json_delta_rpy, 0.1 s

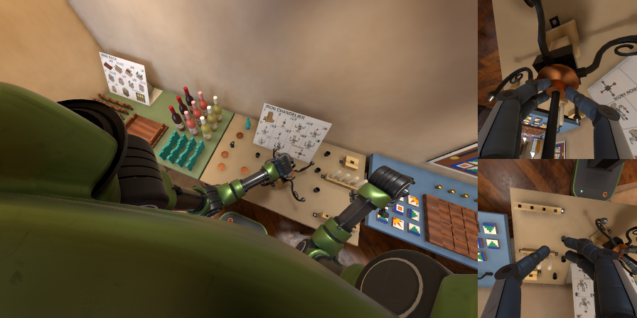R 402 -400 1141, -1 3 -100, -21 98 3, 22, tips 0 -20 146, 12 19 146, -12 19 146. L 483 -115 987, 7 -40 -91, 95 31 -6, 20, tips 0 19 145, 12 -18 146, -12 -19 147. Base. Camera 88 21 1828, 39 16 -91, 38 -92 0

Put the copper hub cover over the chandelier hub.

{"right": {"grip": 0.18}, "left": {"grip": 0.04, "thumb": {"thumb_x": 0.0, "thumb_y": 10.8, "thumb_z": 4.2}, "index": {"index_x": 0.0, "index_y": -8.6, "index_z": 3.3}, "middle": {"middle_x": 0.0, "middle_y": -8.8, "middle_z": 3.7}}}
